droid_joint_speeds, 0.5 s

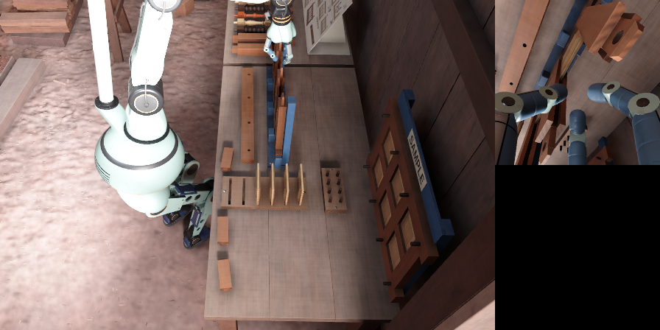R joints 30 3 91 5 73 11, 394 -211 291, 5 -4 -100, 75 -66 7, 24, tips 0 -20 146, 17 10 147, -17 10 146. Torso joints 164. Base. Camera -452 -1055 1289, 37 45 -81, 77 -63 0

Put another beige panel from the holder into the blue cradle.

[0.24, -0.18, -0.01, 0.08, 0.19, -0.30, 0.81, 0.000, -0.005, 0.000, 0.002, 0.000, 0.000, -0.002, 0.002, 0.000, 0.000, 0.000, 0.000, 0.000]
